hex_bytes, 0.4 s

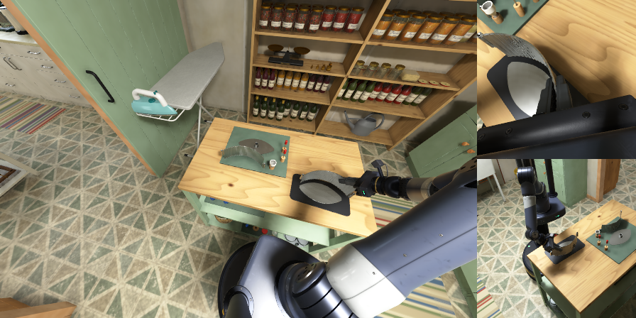R 467 633 340, -44 72 54, 76 -2 64, 4. Base. Camera 1524, 0 81 59, 100 0 0

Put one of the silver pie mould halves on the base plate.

79F7CA8C080E80980EFFF800800800
